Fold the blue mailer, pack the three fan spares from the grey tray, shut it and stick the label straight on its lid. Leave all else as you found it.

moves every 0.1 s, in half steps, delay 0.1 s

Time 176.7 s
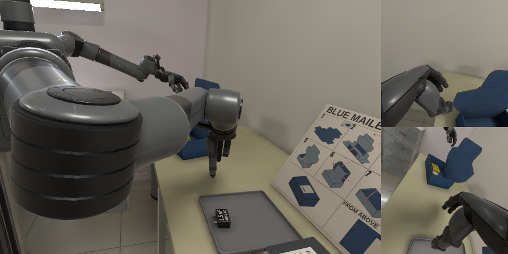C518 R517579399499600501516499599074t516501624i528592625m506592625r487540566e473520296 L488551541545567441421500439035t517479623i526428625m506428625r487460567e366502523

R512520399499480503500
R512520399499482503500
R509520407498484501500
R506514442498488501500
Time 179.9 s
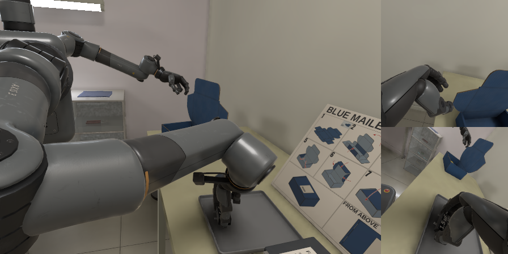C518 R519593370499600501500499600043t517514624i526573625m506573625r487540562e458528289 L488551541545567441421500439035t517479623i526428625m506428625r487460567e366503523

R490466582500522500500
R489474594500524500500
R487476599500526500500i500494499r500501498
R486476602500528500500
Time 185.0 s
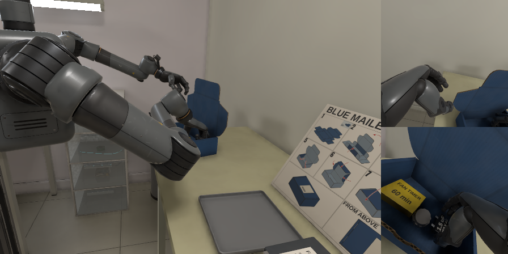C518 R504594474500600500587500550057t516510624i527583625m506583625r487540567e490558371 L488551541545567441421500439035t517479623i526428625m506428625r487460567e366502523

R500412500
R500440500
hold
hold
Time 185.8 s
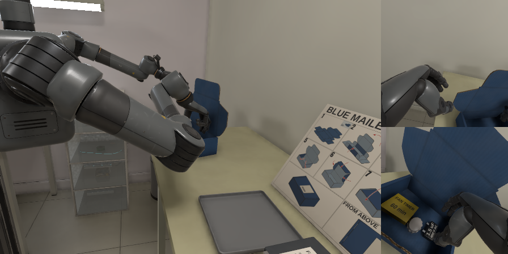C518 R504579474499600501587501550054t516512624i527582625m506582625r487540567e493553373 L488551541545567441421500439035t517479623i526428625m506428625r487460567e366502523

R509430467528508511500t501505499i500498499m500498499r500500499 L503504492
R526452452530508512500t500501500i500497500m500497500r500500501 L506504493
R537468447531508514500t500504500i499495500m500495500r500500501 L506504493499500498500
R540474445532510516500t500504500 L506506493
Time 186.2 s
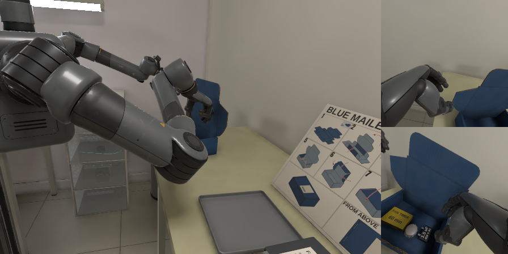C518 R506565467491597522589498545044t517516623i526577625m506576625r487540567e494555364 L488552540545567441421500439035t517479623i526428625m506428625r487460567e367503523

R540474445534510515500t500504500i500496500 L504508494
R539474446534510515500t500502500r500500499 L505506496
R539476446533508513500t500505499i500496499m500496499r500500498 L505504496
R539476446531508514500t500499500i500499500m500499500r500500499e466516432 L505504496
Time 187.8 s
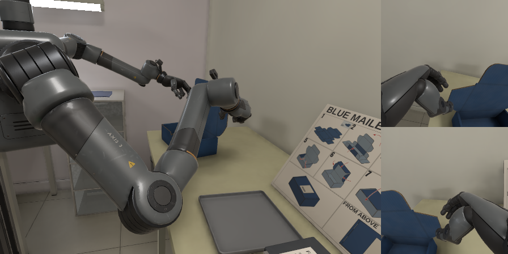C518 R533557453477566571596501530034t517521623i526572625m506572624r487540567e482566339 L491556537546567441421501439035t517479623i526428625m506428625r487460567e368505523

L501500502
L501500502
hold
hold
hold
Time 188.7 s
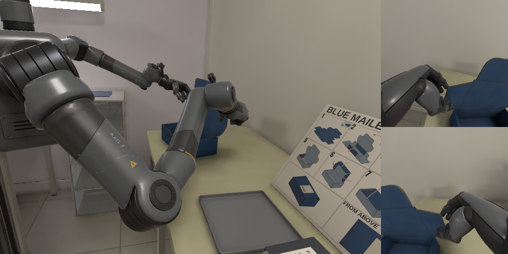C518 R532562458477567571596502529026t517525623i525567625m506568624r487540567e481567342 L494560533545567441420501439026t517475623i525432625m506432625r487460567e370507523

R494514516i499494499m500495500 L509516487t500496500i500505500m500506500
R497508508t500503500i499494500m500495500 L505506491502500499500t500496500i500505500m500506500
Rt500504500m500495500 L502502495t500496500i499505500m500506500
Rt500504500i500496500m500495500 Lt500496500i499505500m500506500
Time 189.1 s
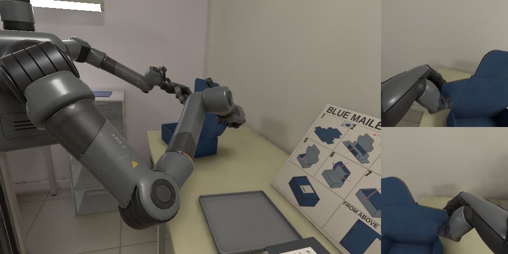C518 R531565461477567571596502529017t517528623i525560625m506562625r487540567e480569345 L496563530546567442421501439016t517470624i525438625m506439625r487460567e372508524

Rt500504500i499494500m500495500 Lt500496500i499506500m500506500
Rt500504500m500495500 Lt500496500i499506500m500506500
Rt500504500i499495500m500495500 Lt500496500i499506500m500505500
Rt500504500m500495500 Lt500495500i500505499m500500499
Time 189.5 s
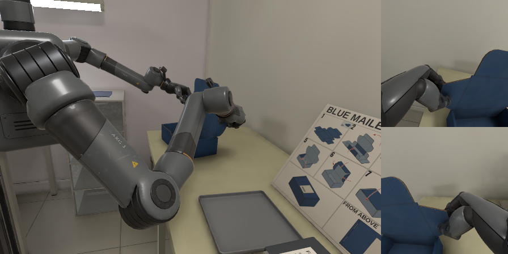C518 R531565461477567571596502529006t517533623i524554625m506556625r487540567e480569345 L497563530546567442421501439004t517466624i524444625m506446625r487460567e372508524

Rt500504500m500496500 Lt500499500i500503499m500501499
Rm500500499 Lt501491497i500505498m500506497r500500498
Rt501509497i500495498m500495497r500500499 Lt502482493i499509497m500512495r500500497
Rt502518493i499490496m500491495r500500497 Lt503476489i499512494m500515492
Rt503524489i499486494m500487493 Li499511495r500500497
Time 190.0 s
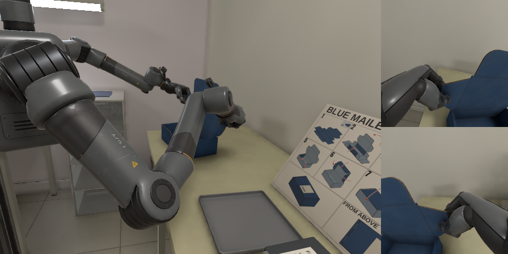C518 R531565461477567571596502529000t517536624i524552625m506554625r487540567e480569345 L496563530546567442421501439000t517463623i524449624m506447625r487460565e372508524

Rr500500497 Lt503476490i499512495m500514493r500500497
Rt503523490i499486494m500487493r500500497 L498498501r500500497
Rr500500497 L497496499r500500497
Rr500500497
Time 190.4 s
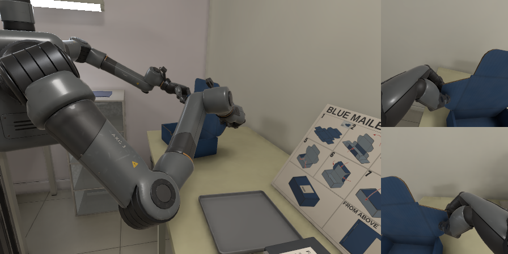C518 R531565461477567571596502529000t517538623i524551624m506552624r487540563e480569345 L497563530546567442421501439000t516463623i524449624m506448625r487460562e372508524

Lt504476490i499511495r500500497
Rm500488494r500500497
hold
R489500496501508497500 L491500495501492497500r500499499
R472502489504520494500r500501499 L478502486503480492500
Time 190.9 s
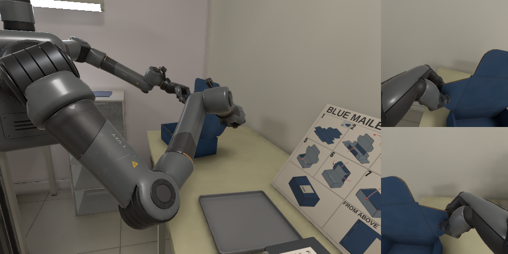C518 R531565461477567571596502529000t517537623i524550624m506552624r487540559e480569345 L496563530546567442421501439000t516463623i524450624m506449625r487460558e372508524

R460504486505530491500 L466502476504472489500
R455508488506532490500 L463506469504468489500r500499499
R457510494507532492500r500501499e462524505 L469508468502468490500e445540491
R458512500508532494500e442536519 L477510466500468491500e455550490
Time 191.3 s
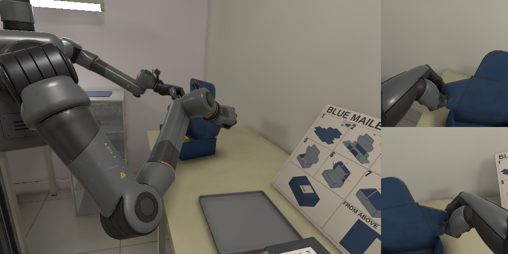C518 R525565459496565576599495510000t517538623i524551625m506552624r487541558e470576345 L491563527560565454434508425000t516463623i524450624m506448625r487458557e361510523

R461514505506532495500e430540535 L484514461498470492500e472550491
R459516511507532497500e438532538 L487516458498470490500e483554493
R462516518507530497500 L494516459498470490500e497564493
R467518520507530497500i499485493m500491495r500501500 L501516460498470490500m500511494r500499500e506568493
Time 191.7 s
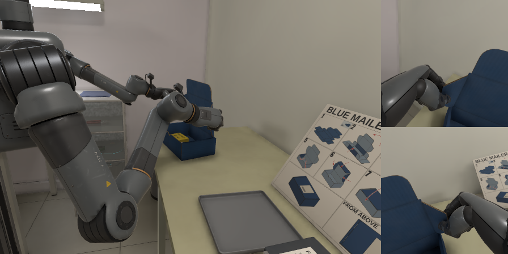C518 R518566458518561577598490485000t517537623i524552625m506550624r487542557e458583349 L486565521574561471455513412000t517463623i524449624m506450624r487458557e353520521

R472518524506530499500e470510543 L505516460497470493500e515578490
R472518529506530499500e479506545 L508516461497470493500i499514494m500509495e522590485
R474518530506530499500e483504548 L511516464497470493500e529596477
R478518533507528501500 L514516464494472492500i499514494m500511494e536600469
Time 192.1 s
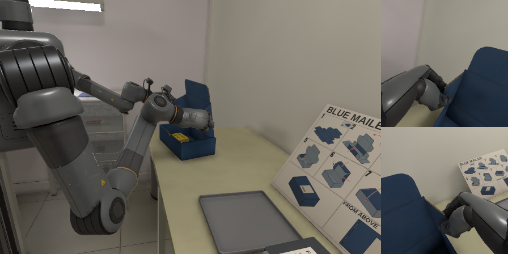C518 R512568460539555574591489461000t519537623i524554625m506550624r486543557e451586358 L484566515583555490479514403000t518463623i524447625m506451624r486457557e355535518

R481522529508520498500 L513520467496480491500e527592463
R480528523509508491500 L509526472500490487500e508576461
R481534516509500487500 L504532476505498482500e491564458
R484540512510498484500 L502536481507502481500e480560454
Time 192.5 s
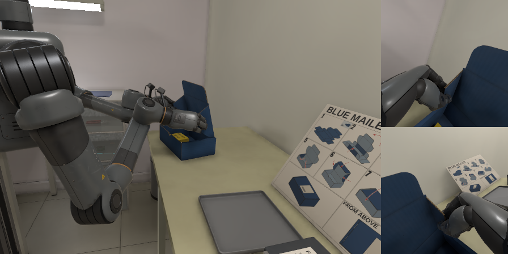C518 R509569462555548568581488443000t520537623i524555626m506551624r486543557e448586364 L484568511588547507500515401000t519463623i524445625m506450625r486457557e359553511

R487542510508496485500 L502540486507504483500e478552453
R491542509507494486500 L503540488506506484500e479544455
R494540507505492487500 L505538491505508487500e481534460
R497538508504492489500 L506536493506508488500e485528469
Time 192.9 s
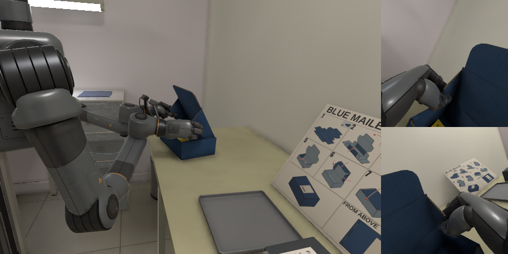C518 R506574461563534570577481439000t520538623i524556626m506551624r486543557e448586359 L482573509594533512505521402000t519463623i524445625m506450625r486457557e354564501

R498536510502494495500 L507530492504508494500e493516481
R499538512500494500500
R501532511
hold
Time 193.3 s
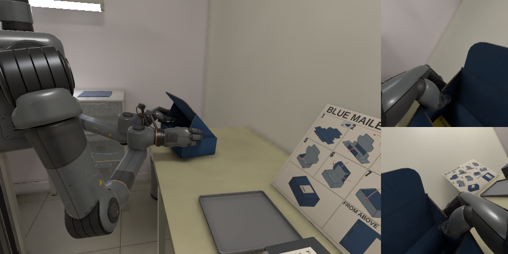C518 R505579461565526571576478439000t519538623i524556626m506551624r486543557e449586356 L481577510596526512505525403000t518463623i524445625m506449625r486457557e352568496

R503520512
hold
hold
Lt501487496i499508497m500507496e500504496
Lt500499500i500501500m500501500
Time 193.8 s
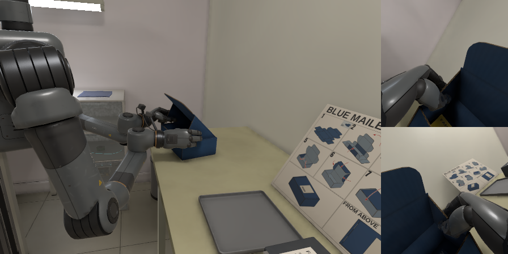C518 R505580461565526572576478439000t520538623i524556626m506551624r486543557e449586356 L481578510596526512505525403000t518463623i524445625m506449625r486457557e352568496

Lt500501500i500499500m500499500
L508504494t500501500i500499500m500498500e497504495
L501502493t500501499i500499499m500497499e490506489
L491502491t500502499i500499499e483506484
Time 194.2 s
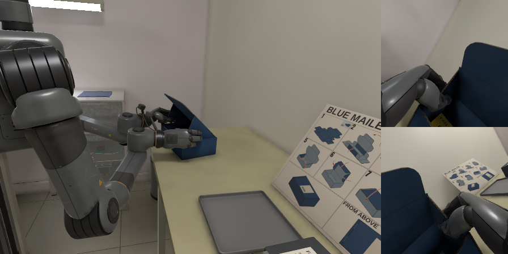C518 R505580461565526572576478439000t520538623i524556626m506551624r486543557e449587356 L481578509596527510504524403005t518466624i525441626m506448625r486457557e351569495

L478500486t499509500i501491500m500488500r500502503e470506474
L464498486t499514500i501485499m500483500r500502506e458506467
L458500500499504503500t499517501i502483498m500481500r500502507e449496471
L460500519500506509500t500518500i502483497m500482499r500501506e446486479
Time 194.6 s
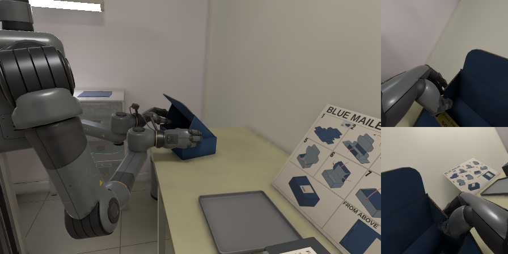C518 R505580461564526572577478440000t519538623i524556626m506551624r486543557e449586356 L475577506596528509502524403027t517475623i526430625m506434625r487459561e345571490

L475498532500514518500t500518500i501486499m500482499r500501504e457478494
L492498535499522525500t500517500i501487501m500483500e470472512
L500496533498526528500t500510500i501492501e481456535
L500496533500526529500t500503500r500500501
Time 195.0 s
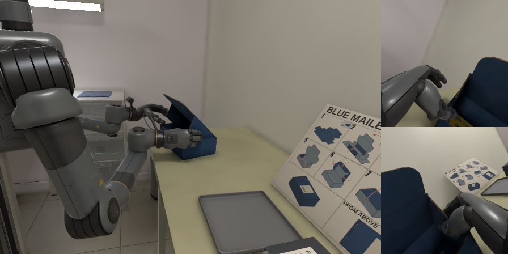C518 R505580461564526572577478440000t519538623i524556626m506551624r486543557e449586356 L470577511591541497486523404069t517497624i527411625m506412625r487460566e335566488

L501496535500524529500
L502498537499524529500
L502500537499524529500
L501498535499524531500
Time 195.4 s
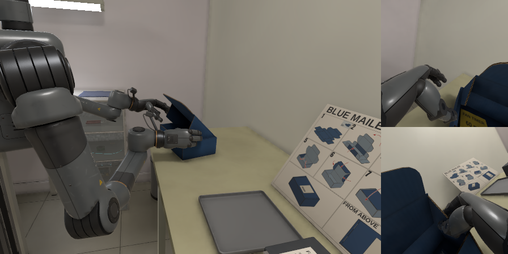C518 R505580461564526572577478440000t519538623i524556626m506551624r486543557e449586356 L469576518578560481464518408072t517497624i528409625m506409625r487460567e334548503

L501496535499524531500
L505496533499526529500e541366545
Re500506500 L507490528499524529500e543382530
L508480527500520529500e539410517
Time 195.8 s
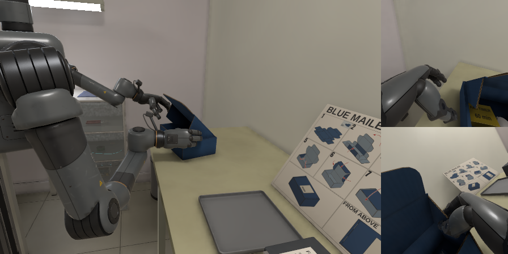C518 R505580461564526572577478440000t519538623i524556626m506551624r486543557e449587356 L469575524558575468444507417072t517497624i528409625m506409625r487460567e340521515

L516472515500518529500
L524466504499518529500
L531458492499520531500
L537450485500522533500
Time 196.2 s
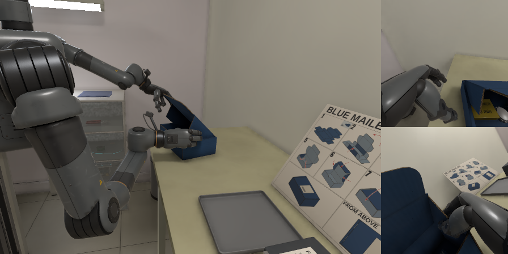C518 R505580461564526572577478440000t519538623i524556626m506551624r486543557e449586356 L471569526537584461434494425072t517497624i528409625m506409625r487460567e349506519

L540446481500522533500
L541444478498522534500
L541448474498522534500
L540460468500520533500
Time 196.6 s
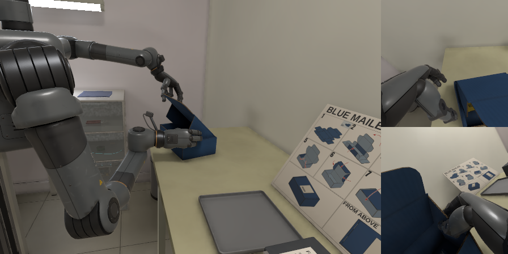C518 R505580461564526572577478440000t519538623i524556626m506551624r486543557e449586356 L478556521508590457426477437072t517497624i528409625m506409625r487460567e362506522

L540470454502520532500
L540482444500522533500
L540492435500522533500
L539502428500520533500e599496480
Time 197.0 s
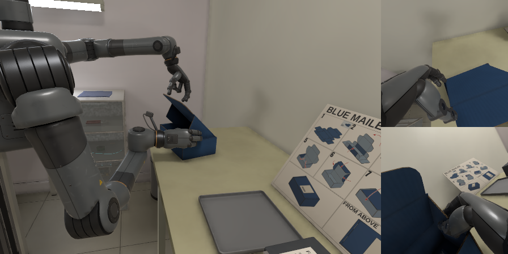C518 R505580461564526572577478440000t519538623i524556626m506551624r486543557e449586356 L485550509479588458425458449072t517497624i528409625m506409625r487460567e383508523

L539504424499522531500e603492471
L539504424501522530500
L539506424501520530500
L538508422499522531500
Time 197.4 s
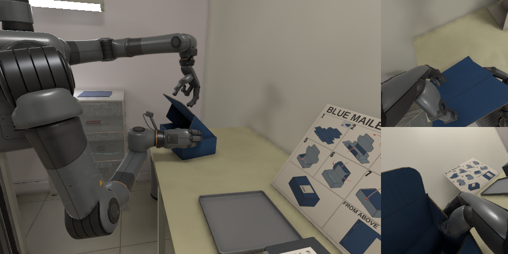C518 R505580461564526572577478440000t519538623i524556626m506551624r486543557e449586356 L492550492453580464430441460072t517497624i528409625m506409625r487460567e406507517

L529506444500516524500
L515504475
hold
hold
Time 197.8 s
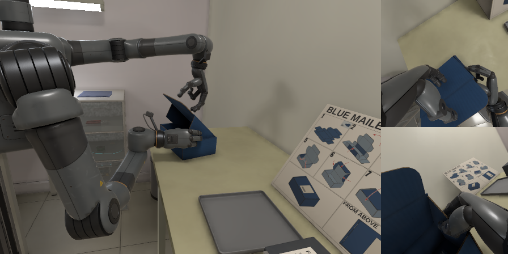C518 R505580461564526572577478440000t519538623i524555626m506551624r486543557e449586356 L496550482439573469436432466072t517497624i528409625m506409625r487460567e421507508

hold
hold
hold
L505504506
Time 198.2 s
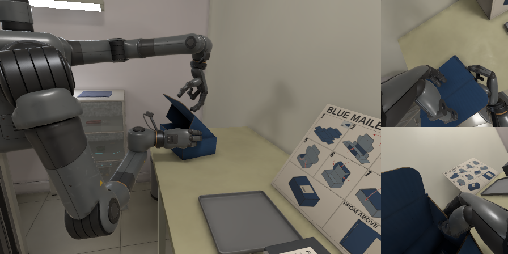C518 R505580461564526572577478440000t519538623i524555626m506551624r486543557e449586356 L496550482439573469435432466072t517497624i528409625m506409625r487460567e421507508

L506506508
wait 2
L504504503
hold
L498508501
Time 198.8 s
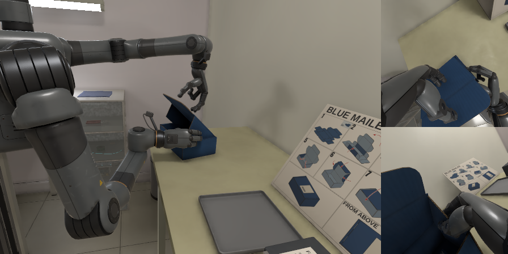C518 R505580461564526572577478440000t519538623i524555626m506551624r486543557e449586356 L497551483440573469435432466072t517497624i528409625m506409625r487460567e421507508

L486518498500496500500
L480524494504494494500
L481520493509496482500
L487512491514498473500
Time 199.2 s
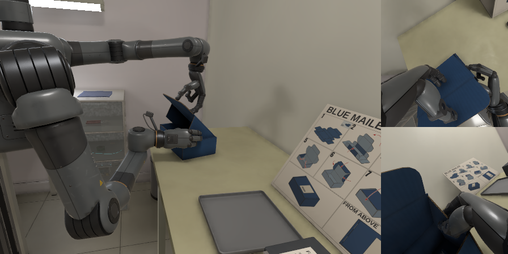C518 R505580461564526572577478440000t519538623i524555626m506551624r486543557e449586356 L494554481442575468435434463072t517497624i528409625m506409625r487460567e418508510

L489512490516500468500
L490516489516500468500e454494524
L492518488518500467500e458496520
L496518491519500466500
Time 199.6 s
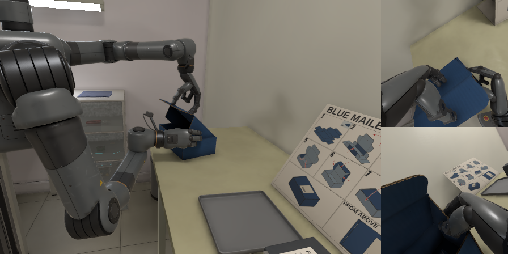C518 R505580461564526573577478440000t519538623i524555626m506551624r486543557e449587356 L492556480460589477423454456073t515498623i528409625m506409625r487460567e408508516

L498522492518500467500
L501524493518500467500t503498500
L506530493518500467500
L512530497515500471500t504498501
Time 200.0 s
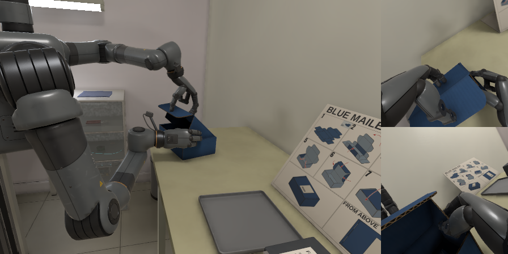C518 R505580461564526573577478440000t519538623i524555626m506551624r486543557e449587356 L492559478483598491414480452073t514499623i528409625m506409625r487460567e401509519

L518532500511500477500t505497501
L523532507507500483500
L528530511506500488500t505496501
L530524517507498488500t504495501
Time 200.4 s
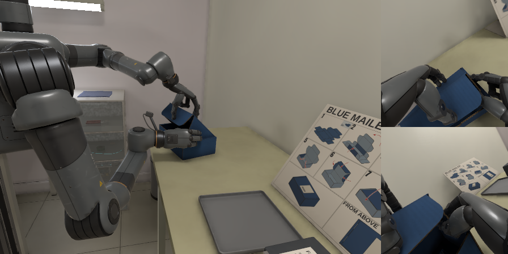C518 R505580461564526573577478440000t519538623i524555626m506551624r486543557e449587356 L495565478500600500412500452075t516500623i528409625m506409625r487460567e399514520

L530514517511498477500
L525504515517500470500t503493501
L521498512519500466500
L519496511518498467500t503492501
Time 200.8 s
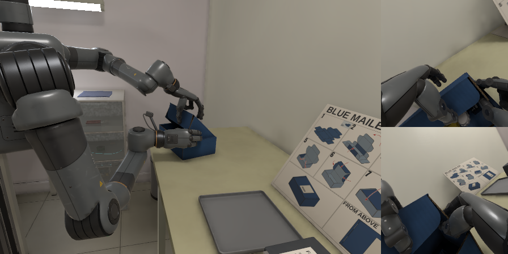C518 R505580461564526573577478440000t519538623i524555626m506551624r486543557e449587356 L500567481514599508413516453075t518500623i528409625m506409625r487460567e399518520

L515496508514498473500e492512502
L510500506508500485500t502492500
L507504506500500500500
L504508503491498513500t501493500
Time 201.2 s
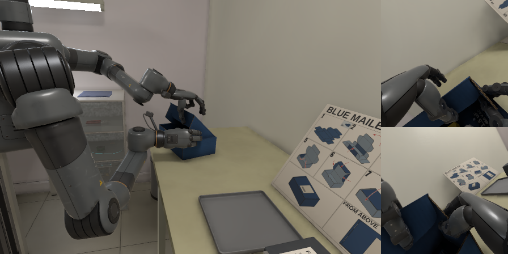C518 R505580461564526573577478440000t519538623i524555626m506551624r486543557e449586356 L502565482532593517418536455073t518498624i528409625m506409625r487460567e397521520

L500508500485498525500
L496510497484500532500
L493508499484500532500t501496501
L489500496486500527500t500496501
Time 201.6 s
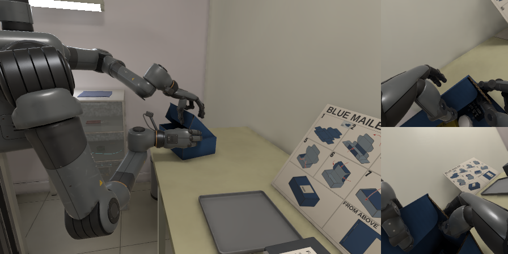C518 R505580461564526573577478440000t519538623i524555626m506551624r486543557e449587356 L500567481516598509414518453070t518496623i528409625m506409625r487460567e399518520

L482490491488500521500t500497501
L477480489491498518500t500498500
L478474491493498517500t500499500e501470502
L486480493493500512500t499500500
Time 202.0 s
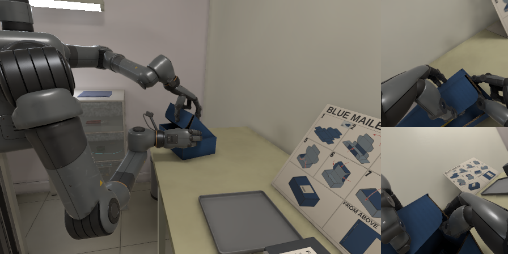C518 R505580461564526573577478440000t519538623i524555626m506551624r486543557e449587356 L495565478500600500413500451069t518494624i528409625m506409625r487460567e399515520

L495490498t499501500
L501498502499500503500t499503499
hold
hold
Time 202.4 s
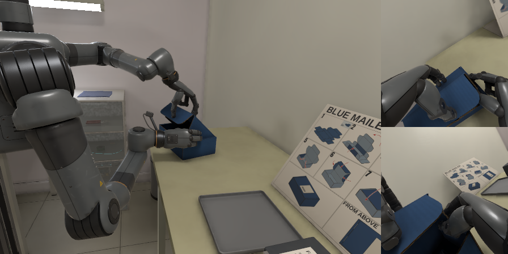C518 R505580461564526573577478440000t519538623i524555626m506551624r486543557e449587356 L493562476494600496413493451070t517495624i528409624m506409625r487460567e399511520

hold
Lt500501500
hold
R503516505t500512496i499491497m500495497
R503510505t500501500i500499500m500499500
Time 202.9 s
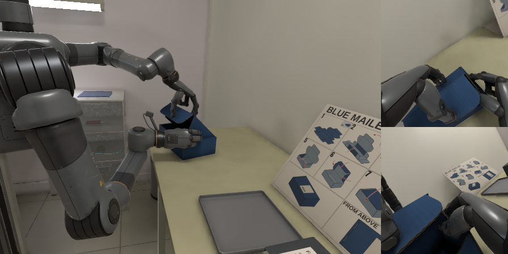C518 R505580461564526573577478440000t519538623i524555626m506551624r486543557e449587356 L493562476494600497413493451073t517498623i528409624m506409625r487460567e399511520

R503504505t500499500i500501500m500501500
R501500506t500499500i500501500m500502500
R499498503t500498500i500502500m500503500
R493498494t500498500i500502500m500504500
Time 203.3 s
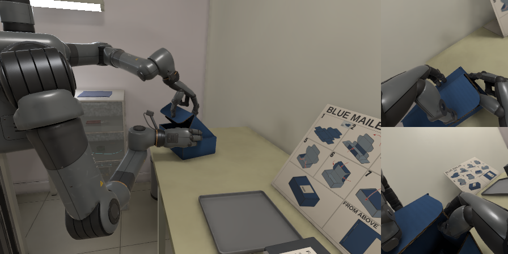C518 R505579462563528573578478441003t519536623i524558626m506552624r486543557e449587356 L493562477494600496413493451073t517498623i528409624m506409625r487460567e399511520

R480498485t499491500i501512500m500512500r500499504
R467498478t498486500i501514498m500516500r500499505
R468496466497498499500t498482500i502516498m500519500r500499505 Lt500499501
R482496458496494500500t499481500i501515498m500519500r500499505 L500502500
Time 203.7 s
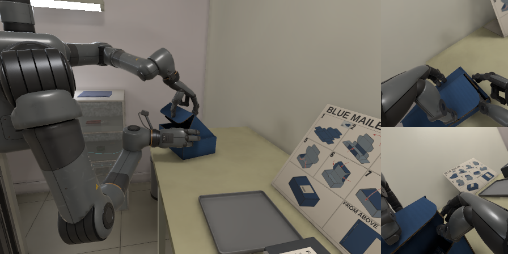C518 R500579458562528573578478442026t518525623i526569625m506566624r487542561e447587353 L493562477494600496413493451073t517498623i528409624m506409625r487460567e399511520

R500496458493486499500t500481500i502516500m500518500r500499504e512486437
R516492468486476498500t500484500i501514500m500515500r500499504e531476430
R525490477481470498500t500491500e541470432 Lt500501500i500502500
R527490483479468499500t500498500m500505500 L500502500t500496500i500504501m500503500r500500499
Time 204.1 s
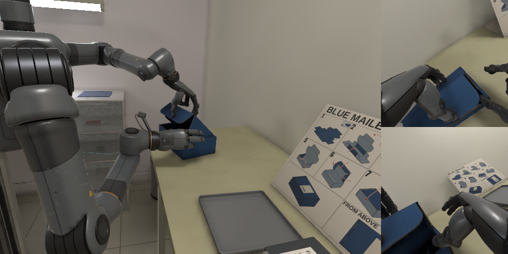C518 R501577451552534578585473455067t517504624i527588625m506587624r487541566e449585340 L493562477494600496413493451072t517497624i528409624m506409625r487460567e399511520

R528492484479468497500 Lt500495500r500500497
R528492484480468496500t500501500 Lm500503500
R529494491481468498500 Lt500496500i500504500m500503500r500500497
R529496500479468499500 Lm500503500r500500497
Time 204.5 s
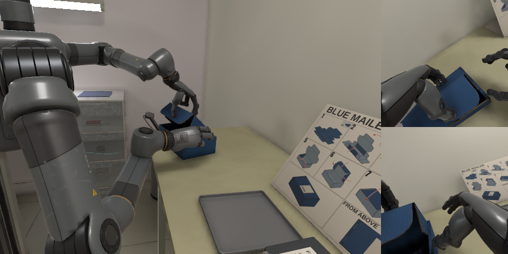C518 R506576447533546582592466481070t517503624i527590624m506590624r487541567e458577326 L493562477494600496413493451068t517495624i527410625m506410625r487460564e399511520

R531502510479468499500e562448473 Lt500497500i500504500r500500497
R533506518479468499500e567444483
R533510522479466499500e566444495 Lt500499500i500502500r500499498
R534510524481468498500e563442503 Lt501500500m500501500r500499500
